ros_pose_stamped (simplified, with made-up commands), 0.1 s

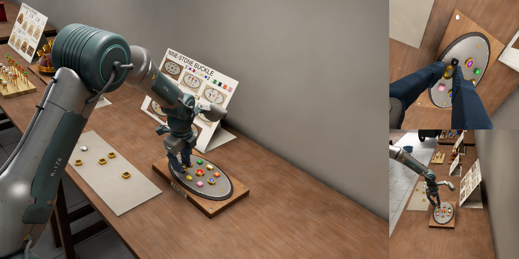R 657 53 82, 22 0 -98, 98 -4 22, 21. Base. Camera -77 -452 785, 71 46 -54, 58 -81 7
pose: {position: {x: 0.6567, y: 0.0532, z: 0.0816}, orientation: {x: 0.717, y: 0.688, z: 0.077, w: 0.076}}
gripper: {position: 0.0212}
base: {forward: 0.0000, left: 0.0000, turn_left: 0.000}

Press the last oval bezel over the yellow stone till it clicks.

pose: {position: {x: 0.6579, y: 0.0279, z: 0.0692}, orientation: {x: 0.728, y: 0.676, z: 0.074, w: 0.083}}
gripper: {position: 0.0117}
base: {forward: 0.0001, left: -0.0001, turn_left: 0.000}
